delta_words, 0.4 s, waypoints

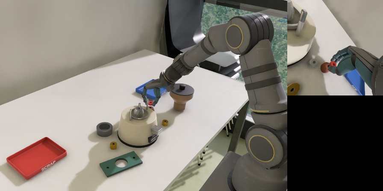R 62 544 887, 0 100 0, -87 0 48, 15, tips 13 26 104, 20 53 105, 5 56 105. Base. Camera 1334, 3 50 87, 100 -6 0

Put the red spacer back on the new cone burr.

R left 3 up 64 near 12 cw 2 close 15t501510497i499494498m500494498 B500500500
